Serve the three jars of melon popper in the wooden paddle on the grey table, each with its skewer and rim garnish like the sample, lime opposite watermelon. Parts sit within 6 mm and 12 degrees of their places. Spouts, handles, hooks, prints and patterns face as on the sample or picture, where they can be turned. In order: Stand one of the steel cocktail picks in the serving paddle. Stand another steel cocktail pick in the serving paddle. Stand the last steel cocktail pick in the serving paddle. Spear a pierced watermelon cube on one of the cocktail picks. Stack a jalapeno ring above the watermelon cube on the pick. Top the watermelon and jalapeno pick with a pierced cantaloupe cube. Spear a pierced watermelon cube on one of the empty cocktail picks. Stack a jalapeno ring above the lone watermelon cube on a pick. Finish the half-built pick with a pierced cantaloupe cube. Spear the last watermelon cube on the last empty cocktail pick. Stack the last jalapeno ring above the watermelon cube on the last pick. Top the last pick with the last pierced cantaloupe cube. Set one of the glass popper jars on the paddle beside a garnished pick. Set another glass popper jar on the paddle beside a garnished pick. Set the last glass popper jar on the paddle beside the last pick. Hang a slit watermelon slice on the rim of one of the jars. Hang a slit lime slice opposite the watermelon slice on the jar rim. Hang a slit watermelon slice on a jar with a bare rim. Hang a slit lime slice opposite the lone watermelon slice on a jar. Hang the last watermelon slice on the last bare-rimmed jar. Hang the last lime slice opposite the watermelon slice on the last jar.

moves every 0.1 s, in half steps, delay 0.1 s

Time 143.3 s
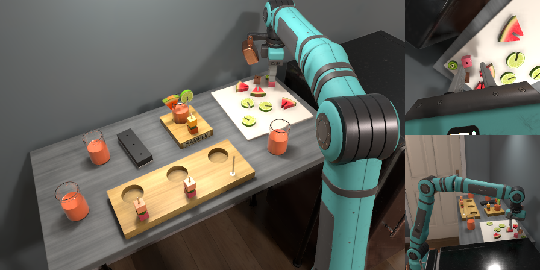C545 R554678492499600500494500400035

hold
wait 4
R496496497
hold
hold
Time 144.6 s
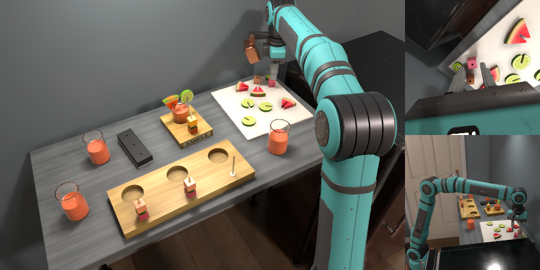C545 R555678494500600500494500400035

R497536499500508500500
R499534498500506500500
R499528498
hold
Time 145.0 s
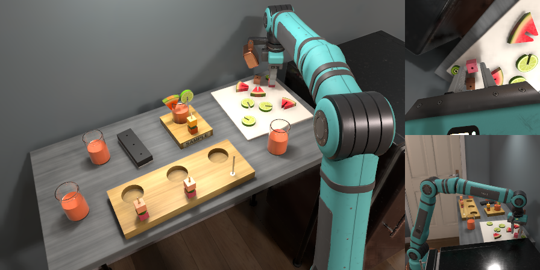C545 R554684494500600500490500400035

R499510498
hold
hold
hold
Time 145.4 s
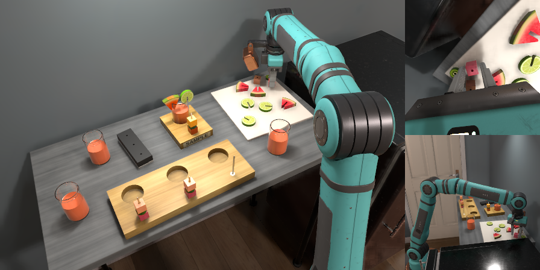C545 R554686494500600500490500401035

hold
R499496498500500500485
hold
hold
hold
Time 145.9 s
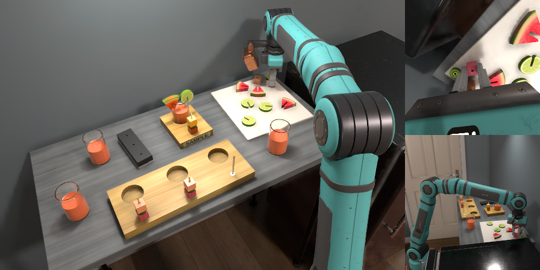C545 R554686494500600500490500401022

R499488498
R499472498
R495454489502502499500
R488440475502506499500
R474434441500512500500
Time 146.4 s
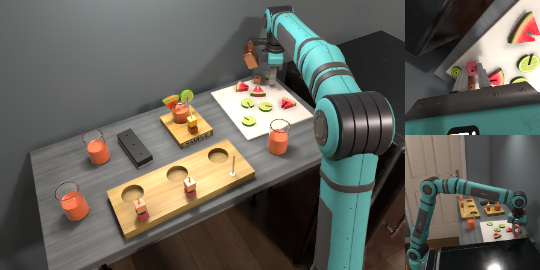C545 R554683494500600500490500401022

R459432404500520500500
R444436369500528500500
R435444345500536500500
R429450332500542500500
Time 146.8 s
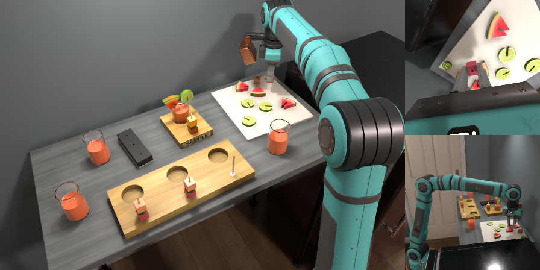C545 R550674483500600500482500402022

R427456329500548500500
R427458329500552500500
R429460328498554501500
R428460326498556501500
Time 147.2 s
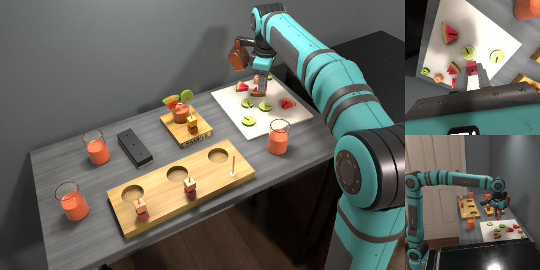C545 R539667458501600500459501409022

R428460326498556501500
R428460326500554500500
R428460326500552500500
R427460329501550502500
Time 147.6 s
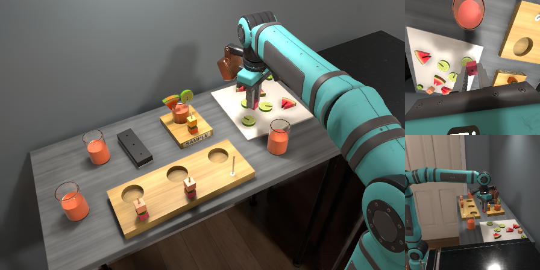C545 R528662432501600500435501424022

R427460329499546503500
R433462339499540503500
R440466356498532501500
R453472383498524501500
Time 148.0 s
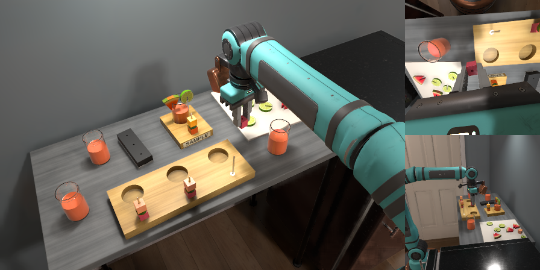C545 R518656407501600500418501442022

R465480413498516501500
R477486442
hold
hold
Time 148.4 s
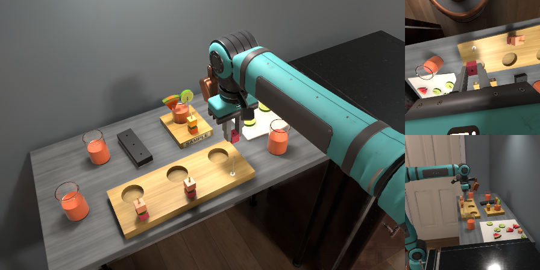C545 R512653392501600500413501451022

hold
R500496496
hold
hold
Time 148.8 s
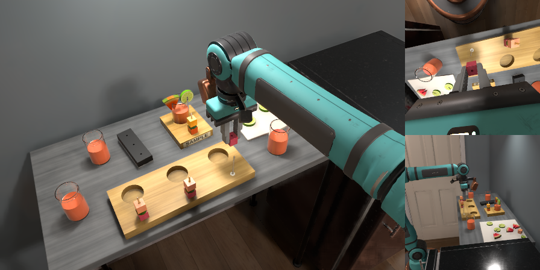C545 R511652390500600499412500452022

hold
hold
R502500499
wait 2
R506510490500498500500
R512522483500496500500
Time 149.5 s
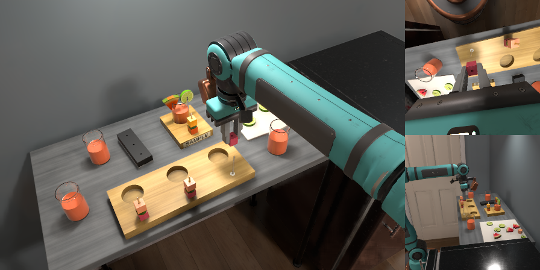C545 R511652390500600499412500452022

R514538482501494502500
R511546486501494502500
R506548490
R502544495
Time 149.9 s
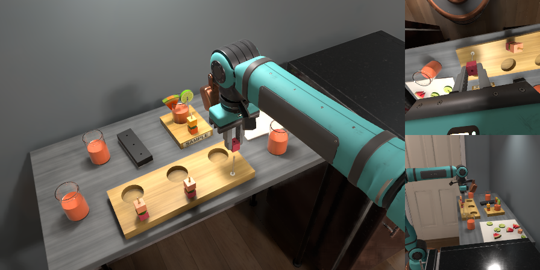C545 R512657388500600499414500450022

R501538497
R501530497
R501520497
R501512497
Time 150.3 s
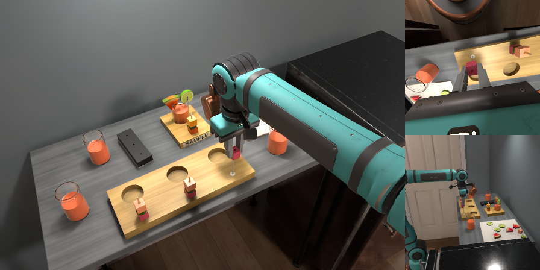C545 R513663388500600499414500449022

hold
hold
hold
hold
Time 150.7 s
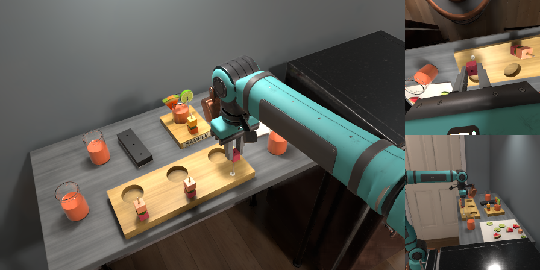C545 R513665387500600500414500449022

R500516500
R500532500
R498554501500498500500
R498568501
R498574501
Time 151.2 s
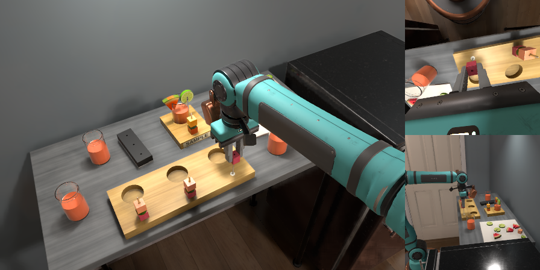C545 R512668388500600500414500449022

R498574501
R498562501
R500548500
R500526500502500499500
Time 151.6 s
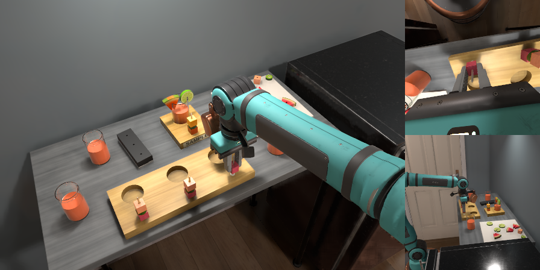C545 R512679388500600499414500448022

hold
R501502497
hold
hold
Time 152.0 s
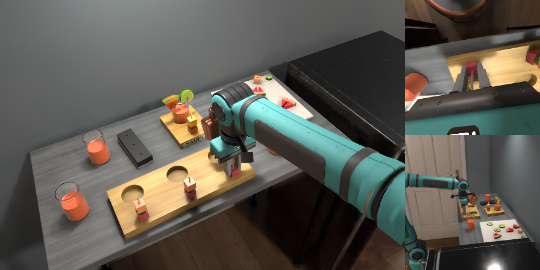C545 R512682388500600500414500448022

R501500497500500500524
hold
hold
hold
R500486500
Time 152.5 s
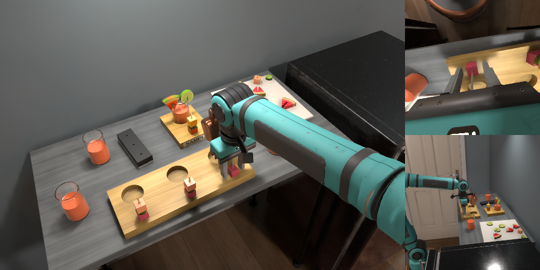C545 R512682388500600500414500448046

R502470499
R502440499500498500500
R501406497500494500500
R501382497500490500500
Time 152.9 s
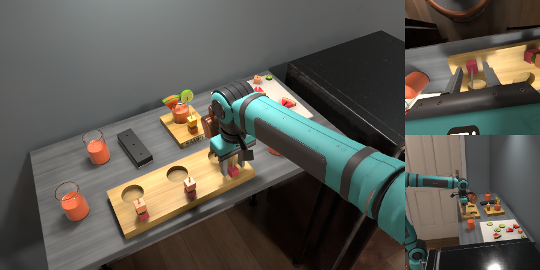C545 R512679388500600500414500448046

R501378497500486500500
R505394506500484500500
R509424520500484500500
R520454550499480498500
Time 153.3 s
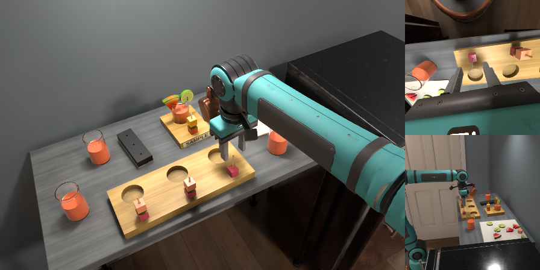C545 R512662388500600500418500443046

R532484587499472498500
R546504620500464500500
R556520646500456500500
R562526659500448500500
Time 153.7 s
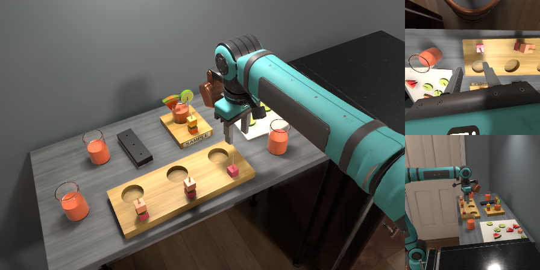C545 R516657399500600500426500433046

R566530666500444500500
R567532670502440499500
R567534670502438499500
R567534670502436499500
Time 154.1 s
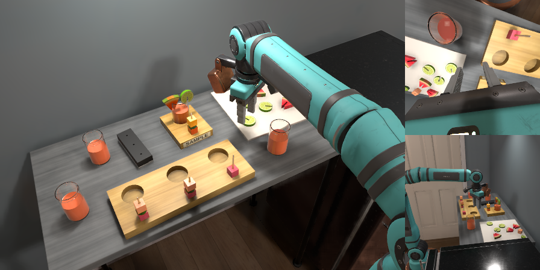C545 R524661423500600499447499415046

R566534672502436499500
R566534672502436499500
R565534670502436499500
R565534670502438499500
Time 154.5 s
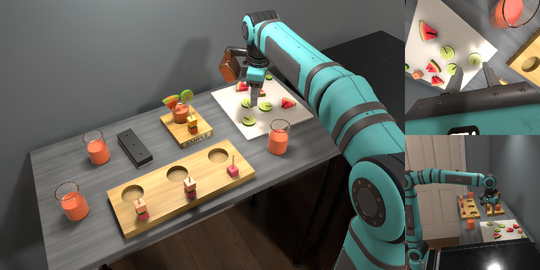C545 R534667449500600500477500403046

R565534669502442499500
R565534669502446499500
R564534667500452500500
R560532655500458500500
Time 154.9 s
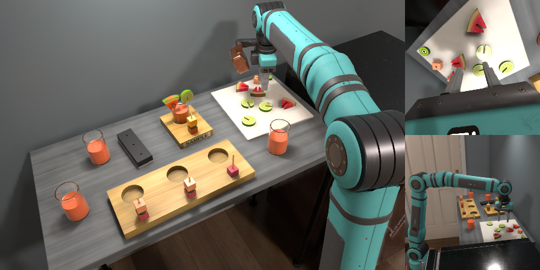C545 R543672475500600500508500400046

R554528638500466500500
R544522612502474499500
R532516582502482499500
R520510552
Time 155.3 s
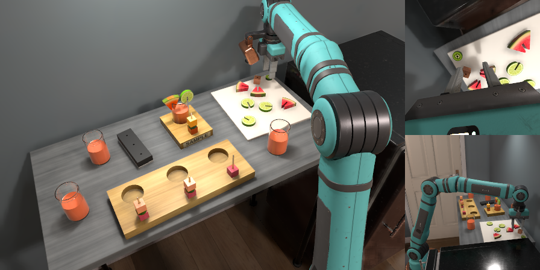C545 R552677497500600499528499404046

hold
R503500512
hold
hold
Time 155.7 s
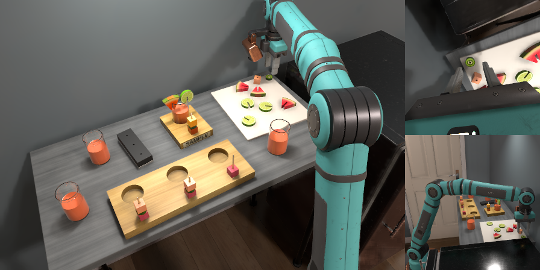C545 R554678504500600500532500405046

R499498498
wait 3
R496496497
hold
hold
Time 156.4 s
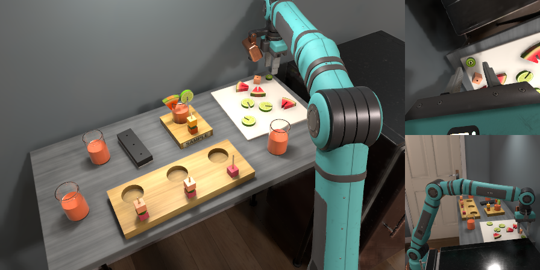C545 R554678504500600500532500405046

R498510496
R498526496
R498540496
R498546496
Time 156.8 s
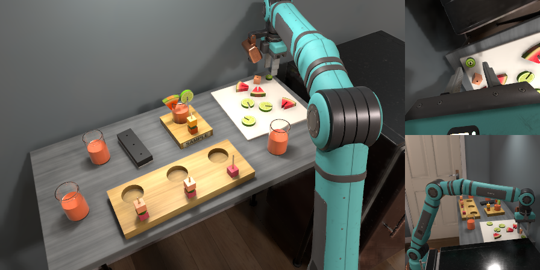C545 R554680504500600500532500405046

R499544498
R499536498
R499524498
hold
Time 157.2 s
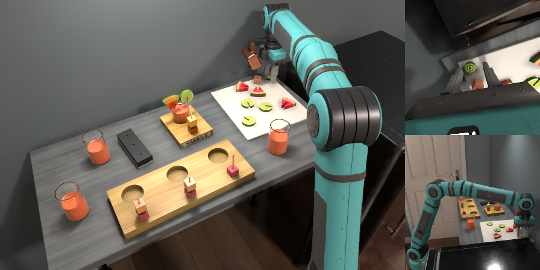C545 R554687504500600500532500405046

hold
hold
hold
R499496498502500499477
hold
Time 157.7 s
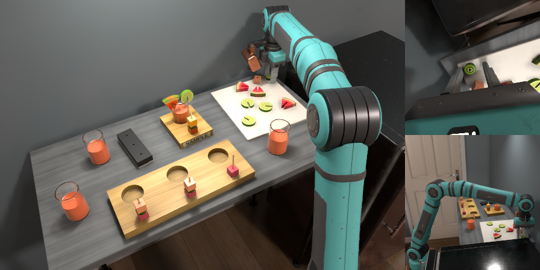C545 R554688504500600500532500405045

hold
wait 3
R498490496
R498474496
R495456489
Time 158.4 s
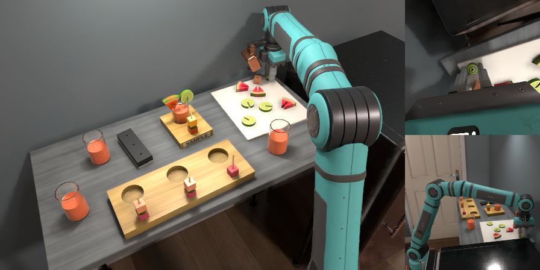C545 R554688504500600500532500405024

R492440477500504500500
R480434448500514500500
R464434411500524500500
R452440375500536500500
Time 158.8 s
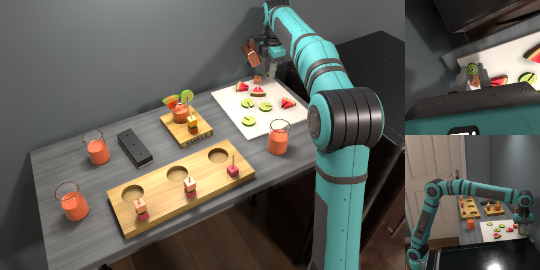C545 R553681501500600500530500405024

R442446350500544500500
R439454339500552500500
R435458331500558500500
R436462329500564500500
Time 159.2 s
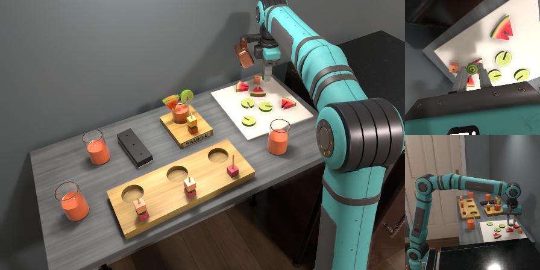C545 R545673482501600501510501401024

R435462327499568503500
R436464329499570503500
R436464329499572503500
R435464330498572501500
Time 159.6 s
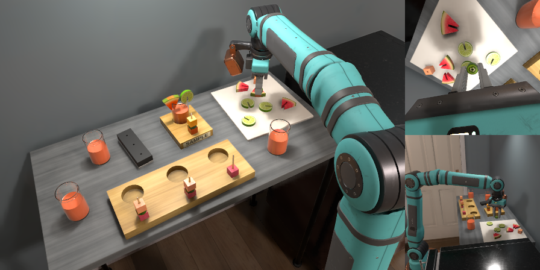C545 R536668457501600501476501403024

R435464330500572500500
R436464329500570500500
R436464329500566500500
R436464329498562501500
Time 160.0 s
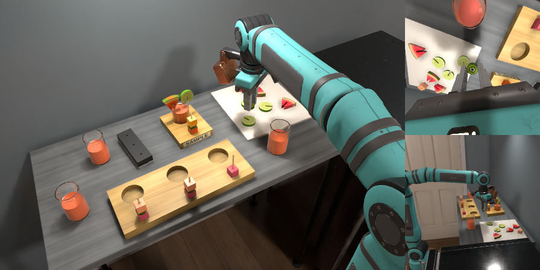C545 R526663431501600501443501418024

R437464331499558503500
R442466341499550503500
R448470359499540503500
R459474386498530501500
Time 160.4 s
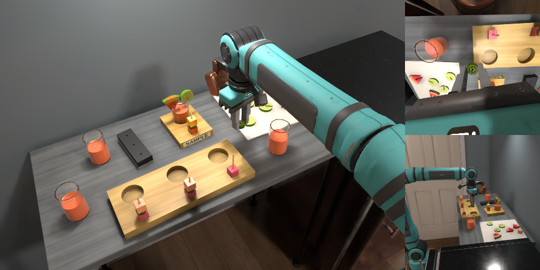C545 R517658406501600501420501440024

R469482415498520501500
R479486446
R487492468500506500500
R495494485
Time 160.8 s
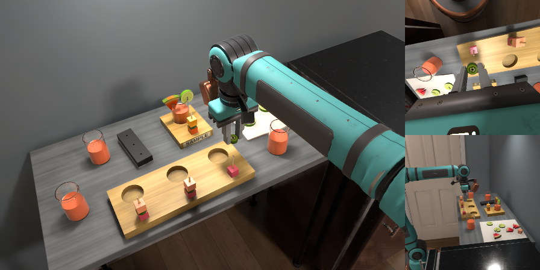C545 R512655391501600500413501451024

hold
hold
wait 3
R502498499
R503500501
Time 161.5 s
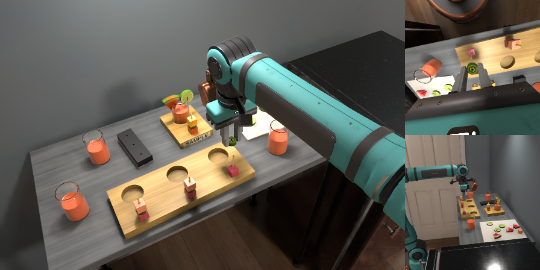C545 R511654389501600500412501452024

hold
hold
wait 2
R506508493
R508520489499500503500
